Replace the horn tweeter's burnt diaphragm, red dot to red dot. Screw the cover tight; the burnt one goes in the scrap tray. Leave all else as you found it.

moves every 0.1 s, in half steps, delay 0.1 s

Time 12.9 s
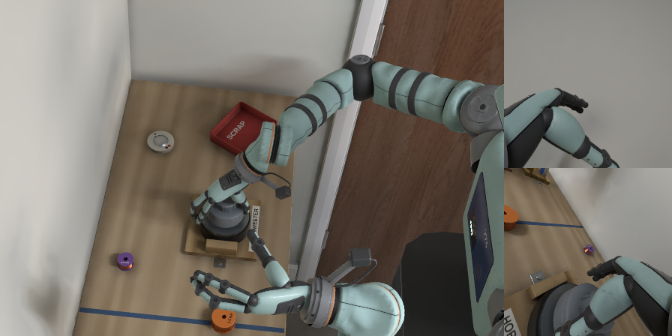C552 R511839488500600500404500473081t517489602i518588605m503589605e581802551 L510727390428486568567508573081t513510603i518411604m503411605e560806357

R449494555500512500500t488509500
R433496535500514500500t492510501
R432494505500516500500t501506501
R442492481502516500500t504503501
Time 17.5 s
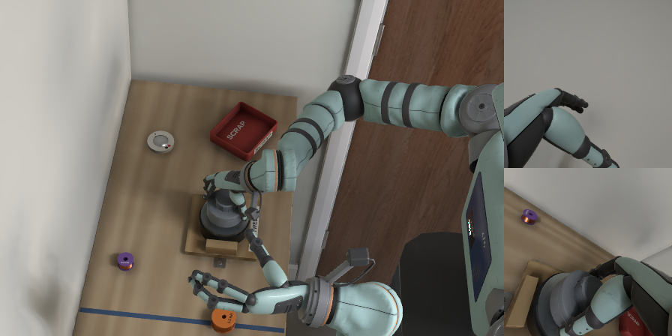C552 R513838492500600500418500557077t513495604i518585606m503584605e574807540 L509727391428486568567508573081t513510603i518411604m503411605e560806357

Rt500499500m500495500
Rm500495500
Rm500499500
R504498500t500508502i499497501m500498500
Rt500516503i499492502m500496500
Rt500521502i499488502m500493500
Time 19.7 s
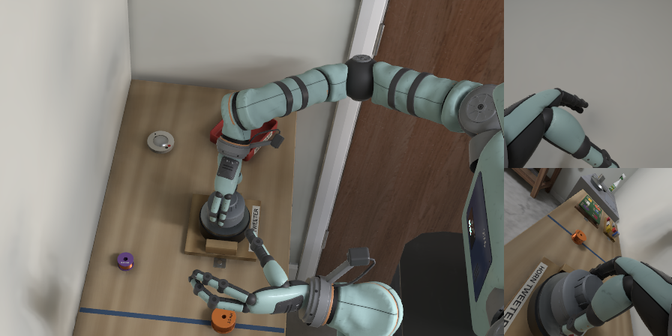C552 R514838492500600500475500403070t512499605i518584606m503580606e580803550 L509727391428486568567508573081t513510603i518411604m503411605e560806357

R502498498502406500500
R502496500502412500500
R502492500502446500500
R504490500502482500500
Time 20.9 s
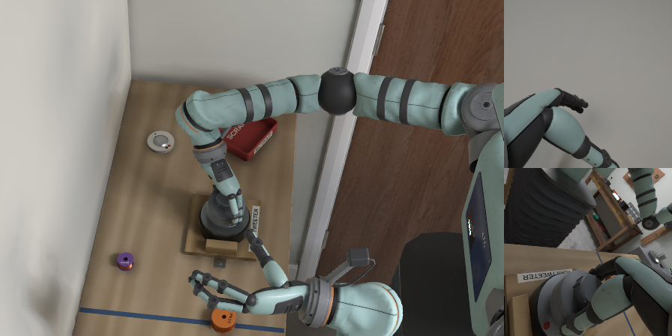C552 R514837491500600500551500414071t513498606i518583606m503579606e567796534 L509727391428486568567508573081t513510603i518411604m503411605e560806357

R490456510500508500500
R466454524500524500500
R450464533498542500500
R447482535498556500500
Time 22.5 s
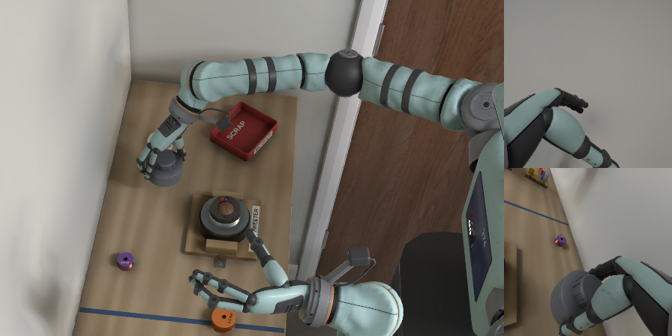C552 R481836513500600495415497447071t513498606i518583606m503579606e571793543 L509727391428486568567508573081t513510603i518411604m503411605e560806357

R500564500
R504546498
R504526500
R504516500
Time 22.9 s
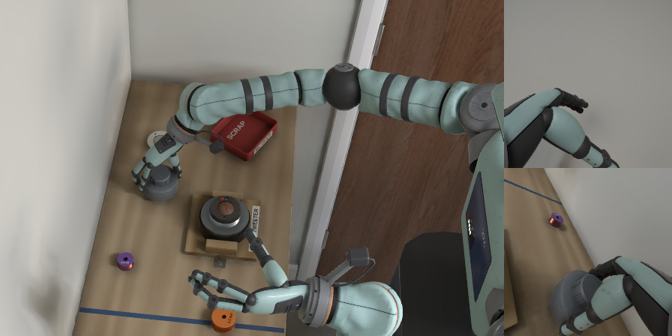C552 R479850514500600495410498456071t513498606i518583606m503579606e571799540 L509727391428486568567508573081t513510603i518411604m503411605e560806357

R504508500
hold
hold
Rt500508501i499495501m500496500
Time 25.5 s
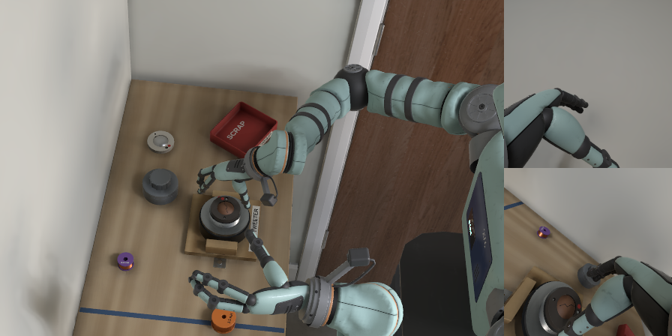C552 R513833492496600501406496534081t513490603i518587605m503589605e577805545 L509727391428486568567508573081t513510603i518411604m503411605e560806357

R504522500500500498500
R502508500
hold
R502498500
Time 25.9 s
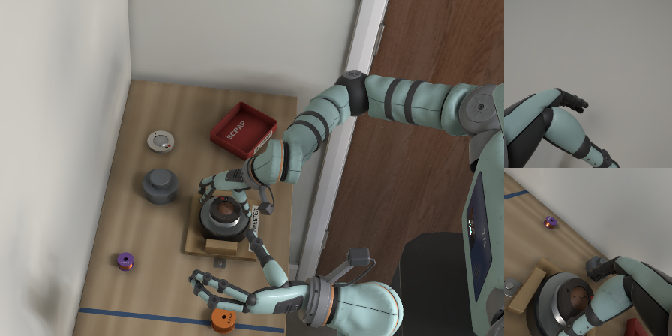C552 R513839492499600500406499534081t513490603i518587605m503589605e578807544 L509727391428486568567508573081t513510603i518411604m503411605e560806357

hold
Rt500503501i500498500m500496500
R504500500t500505501i500496500m500494500
R504502498498500498500i500497500
Rt499506500i500500499m500494500
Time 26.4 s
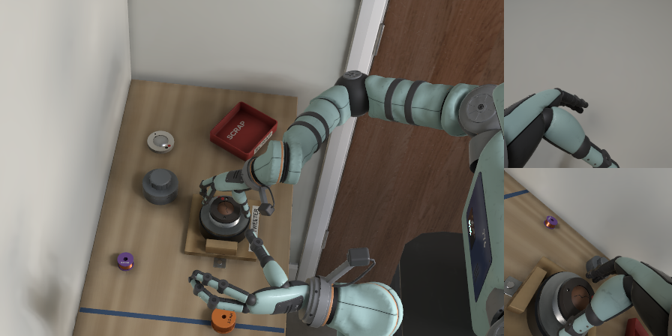C552 R514839492500600500406500534077t513494604i518581607m503584605e578808544 L509727391428486568567508573081t513510603i518411604m503411605e560806357

R502498500500500500500t499505500m500494500
Rt500505500i500503498m500494500
Rt500505500i500508498m500494500
Rt500505500m500495500
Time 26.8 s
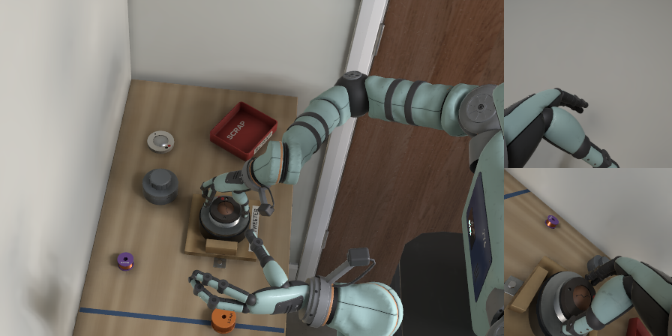C552 R514840491500600500406500534066t513500605i518579607m503578605e578808544 L509727391428486568567508573081t513510603i518411604m503411605e560806357

Rt500505500m500495500
Rt500505500m500495500
Rt500505500m500495500
Rt500501500m500500501
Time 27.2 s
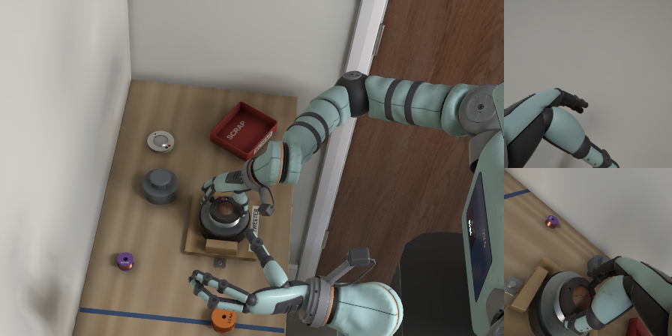C552 R514840491500600500406500534062t513505605i518587605m503572605e578808544 L509727391428486568567508573081t513510603i518411604m503411605e560806357

Rt500505500i500497501m500499500
Rt500510500i500494502m500497500
Rt500512500i500492502m500495499
hold
Rt501511499i500496501m500493499
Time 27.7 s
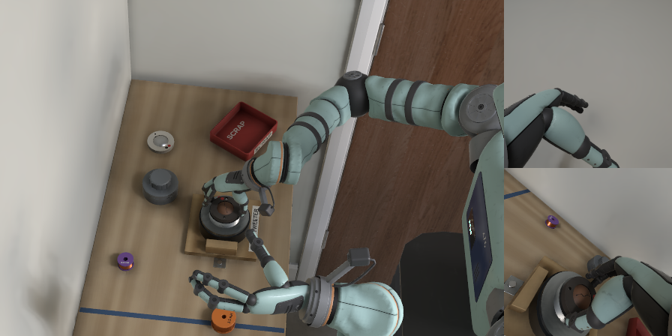C552 R514840491500600500406500534057t513507605i518580607m503573605e578808544 L509727391428486568567508573081t513510603i518411604m503411605e560806357

hold
R500494502i500498500
R500484502m501493499
R502472504500502500500
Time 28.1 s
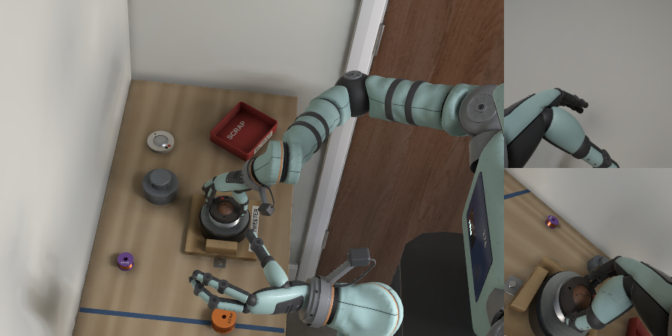C552 R514839491500600500406500534055t513508604i518577607m503573605e578808544 L509727391428486568567508573081t513510603i518411604m503411605e560806357

R502458516500504492500
R500448534502508482500t499511499i500499500m500491499
R499458556504516466500
R501474572507526454500
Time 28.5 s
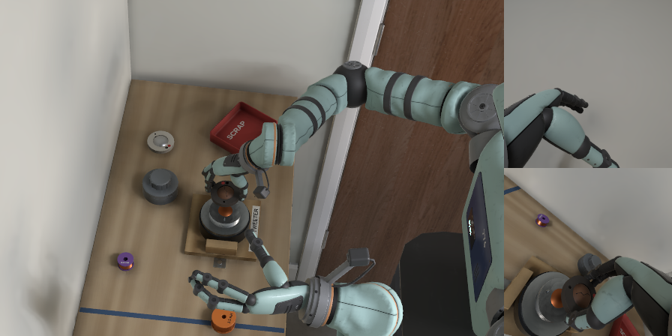C552 R514831497510599501408509539054t514509604i518576607m503573605e576802546 L509727391428486568567508573081t513510603i518411604m503411605e560806357

R501488578513532454500t499511499i500499500m500490499
R501494578517536458500
R503496582518540472500
R505496586522544486500
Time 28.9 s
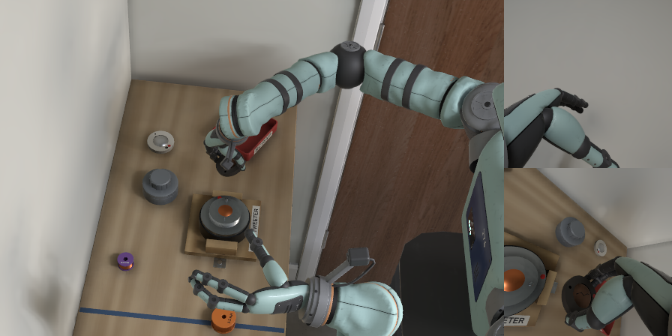C552 R515829514543590502429532562054t513509604i518576607m503573605e572789546 L509727391428486568567508573081t513510603i518411604m503411605e560806357

R507496590524548494500e500454508
R509498592526548500500e502452508
R509500594524544502500e500464506
R507506594522540502500e502486504
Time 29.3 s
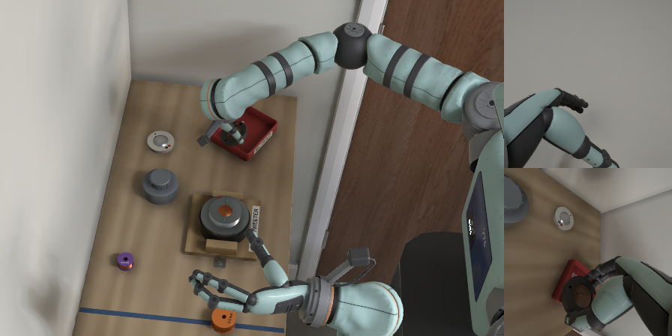C552 R516829535547588501458521588054t513509604i518576607m503573605e572778548 L509727391428486568567508573081t513510603i518411604m503411605e560806357

R507522586520534502500e502512502
R505538574516526502500
R505546548510514500500
R504540520504506500500
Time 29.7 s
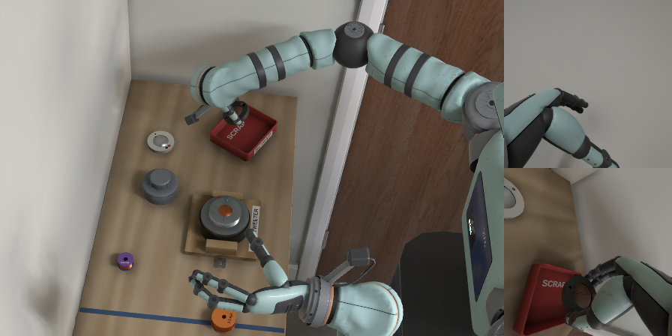C552 R517835553547588502480509598054t513509604i518576607m503573605e573779549 L509727391428486568567508573081t513510603i518411604m503411605e560806357

R504522504
hold
hold
hold
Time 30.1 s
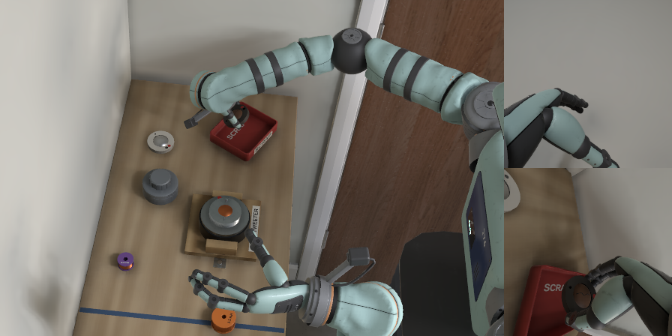C552 R518840554547588502482508598054t513509604i518576607m503573605e573782549 L509727391428486568567508573081t513510603i518411604m503411605e560806357

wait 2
R502498498
R502496496t498511499
hold
R502496498
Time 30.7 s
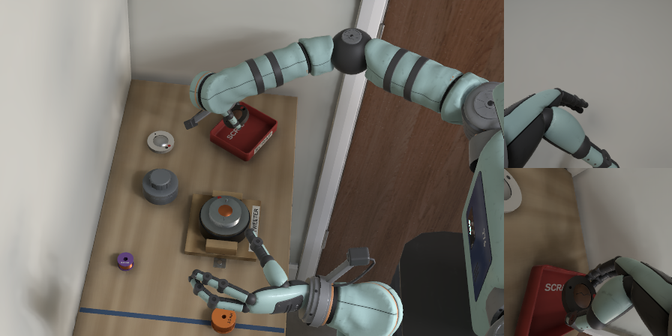C552 R518840554547588502481508598054t513509604i518576607m503573605e573782549 L509727391428486568567508573081t513510603i518411604m503411605e560806357

hold
hold
R516504500500500518500
R530510500499500536500
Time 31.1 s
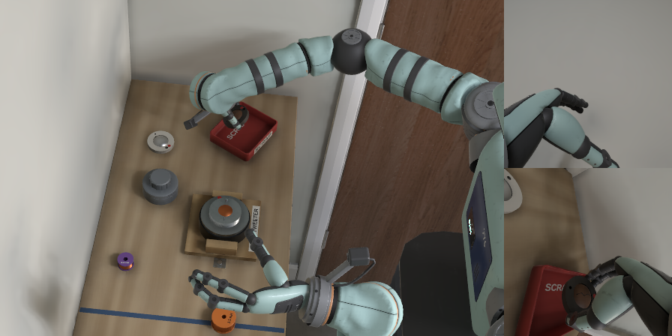C552 R518840554545589502481507598054t512509604i518576607m503573605e573782549 L509727391428486568567508573081t513510603i518411604m503411605e560806357

R536514501499500548500
R532518500497500552500
R522528500497500544500
R512540498500500532500
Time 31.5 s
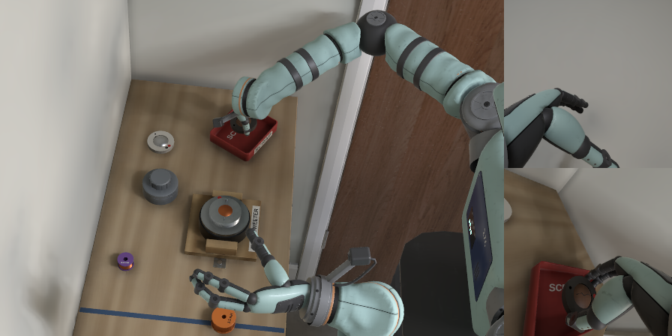C552 R523845554510599502480500598054t512509604i518576607m503573605e587782562 L510727391428486568567508573081t513510603i518411604m503411605e560806357

R504538498500500516500
R502530498
R502522498
R504512498
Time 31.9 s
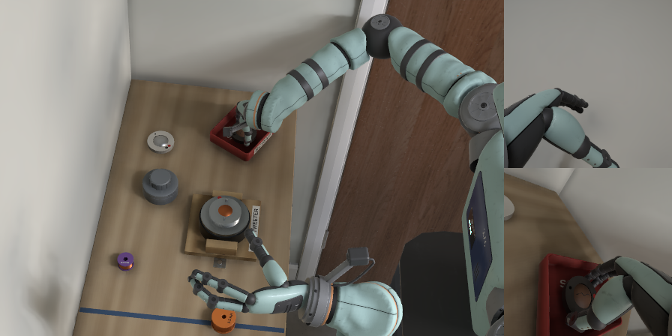C552 R523853554500600502480498598054t512509604i518576607m503573605e591786565 L509727391428486568567508573081t513510603i518411604m503411605e560806357

R504504500
hold
hold
hold
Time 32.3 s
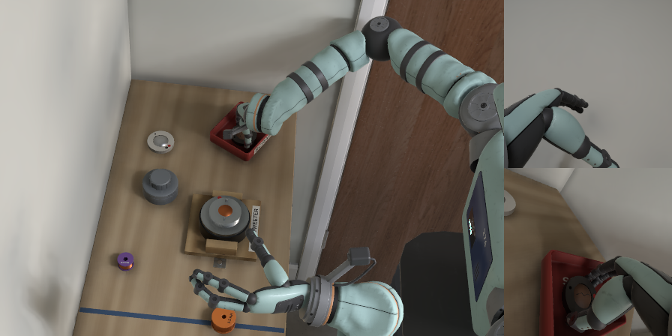C552 R524855554500600502480498598054t512509604i518576607m503573605e591787564 L509727391428486568567508573081t513510603i518411604m503411605e560806357

Rt500508500m501492499
R502498500t500503500m500497500
Rt500499500i500501500m500501500
Rt500499500i500502500
R502498498t500498500i500503500m500502500
R502494498t500498500i500503500m500502500
R502474498t500495500i500503500m500504500
R500448498t500495500i500502500m500504500
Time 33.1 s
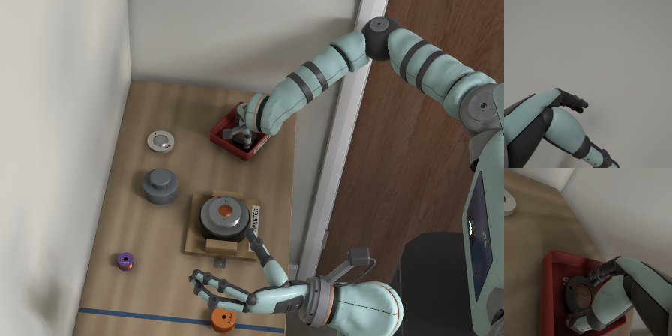C552 R524855554500600502480498598059t512506604i518580607m503576606e591787564 L509727391428486568567508573081t513510603i518411604m503411605e560806357

R496418496510494498500t500493500i500503499
R492400494520488494500
R478408488534480488500
R462424481544472483500i500500499m501500500
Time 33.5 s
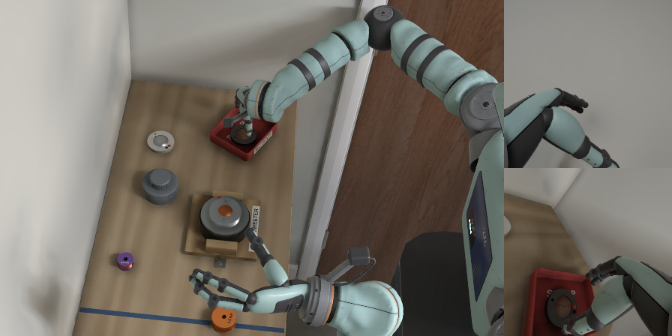C552 R522839553502600509475491596069t512500604i518582606m503580606e590780565 L509727391428486568567508573081t513510603i518411604m503411605e560806357

R446442477546464477500i500498499
R436458477542460475500i500497500
R430472477530456472500i500498500
R424484477516452470500
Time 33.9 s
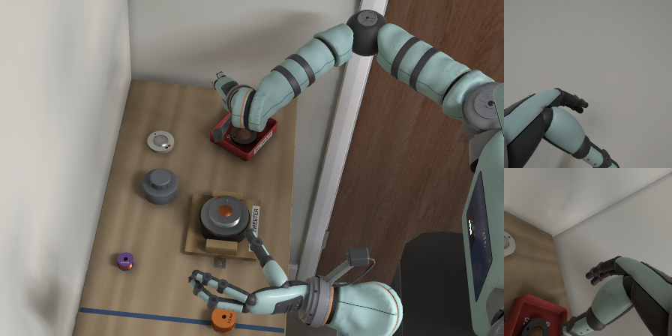C552 R511826550511590542448469580069t512498604i518581605m504580606e579778556 L509727391428486568567508574081t513510603i518411604m503411605e560806357

R418494475504450470500
R416504475496448472500
R414518477492450472500
R416536479492452474500
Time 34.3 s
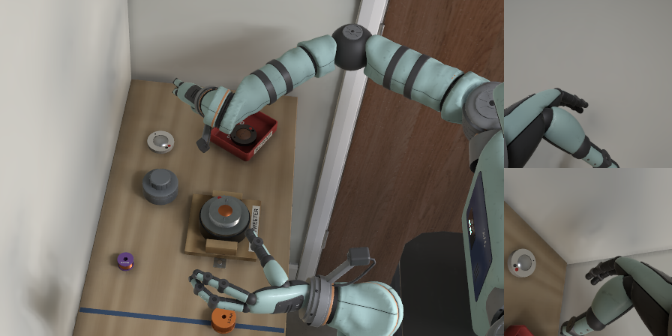C552 R493824546514584552417481553069t512498604i518580606m504580606e571779547 L509727391428486568567508573081t513510603i518411604m503411605e560806357

R430558481494458480500
R450574485494468486500
R474568492496480492500
R492552498498490498500
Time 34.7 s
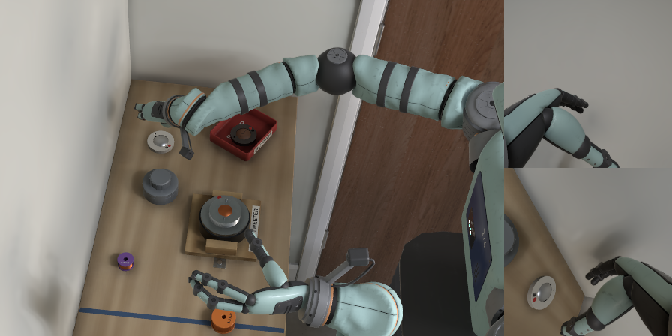C552 R477836542514584552404500527069t512498604i518580606m504580606e564785534 L509727391428486568567508573081t513510603i518411604m503411605e560806357

R500528500498496500500
R502506500
hold
R504498500
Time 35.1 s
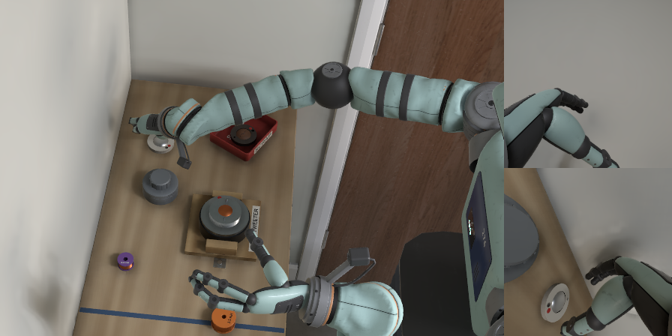C552 R476844542513584552403501523069t512498604i518580606m504580606e564788530 L509727391428486568567508573081t513510603i518411604m503411605e560806357

hold
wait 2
R506496502
hold
hold
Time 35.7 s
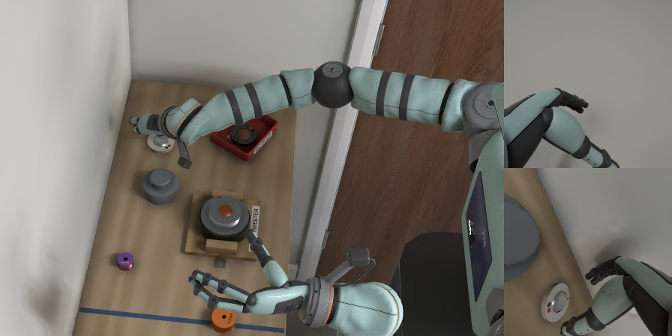C552 R476844542513585552403501523069t512498604i518580606m504580606e564788531 L509727391428486568567508573081t513510603i518411604m503411605e560806357

hold
R508506512482502506500t501498500i500503500m500502500
R512514526462504511500
R512516530448508515500i500502500e527502554
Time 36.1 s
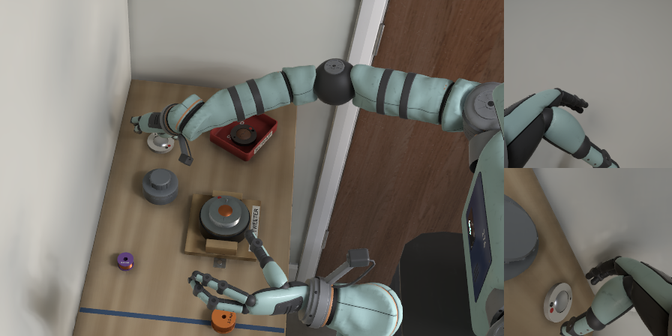C552 R476845543511589543403500524071t513497604i518582606m504581606e565789533 L509727390428486568567508573081t513510603i518411604m503411605e560806357

R510518526442508515500
R508522518450508513500
R506528512462506511500
R504526506478504508500
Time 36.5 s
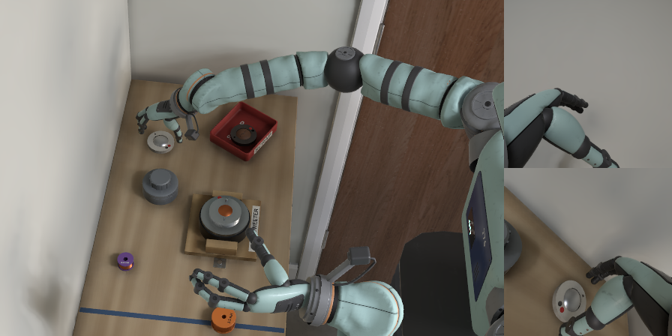C552 R477851547502600506404500529073t513496604i518583606m504582606e571791544 L509727391428486568567508573081t513510603i518411604m503411605e560806357

R504520502
R504510498
hold
hold
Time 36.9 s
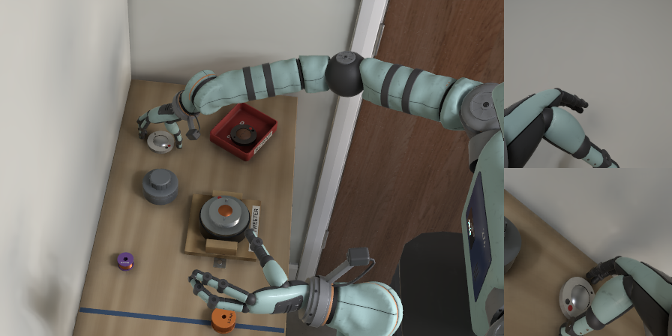C552 R477855547500600500405500531073t513496604i518583606m504582606e572794544 L509727391428486568567508573081t513510603i518411604m503411605e560806357

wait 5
R502496496t500506500i500496500m500496500
R502498496
Ri500496500m500496500
Rt500505500i500496500m500495500
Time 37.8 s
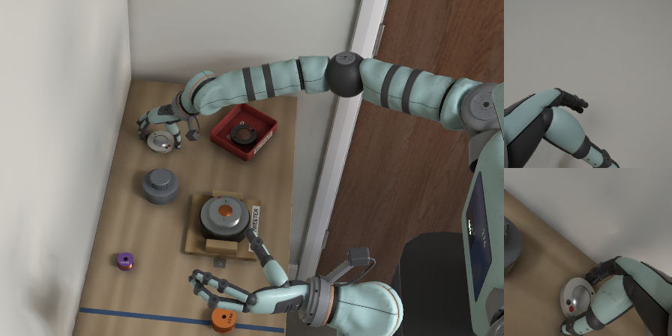C552 R477855547500600500405500531066t513501604i518579606m504579606e572794544 L509727391428486568567508573081t513510603i518411604m503411605e560806357

Rt500505500i500496500
Rt500505500i500496500m500495500
Rt500505500i500496500m500495500
Rt499500500i500496500m500500499
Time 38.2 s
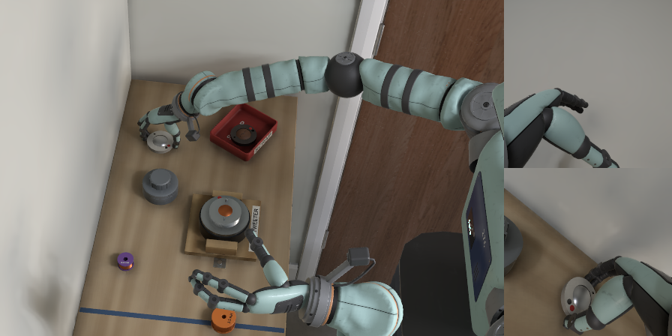C552 R477856547500600500405500531056t513506604i518575606m504574606e572794544 L509727391428486568567508573081t513510603i518411604m503411605e560806357

Rt500502500i499500500m500500499
Rt500508500i500498500m500498499
Rt501513500i500495500m500496500
Rt501514499i500493500
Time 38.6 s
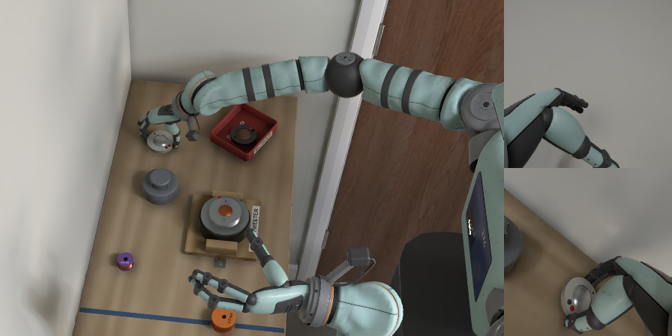C552 R477856547500600500405500531055t513507604i518574605m504574605e572794544 L509727391428486568567508573081t513510603i518411604m503411605e560806357

Ri500492500m500494500
R504494498t500512499
R504482498
R504462498498498500500
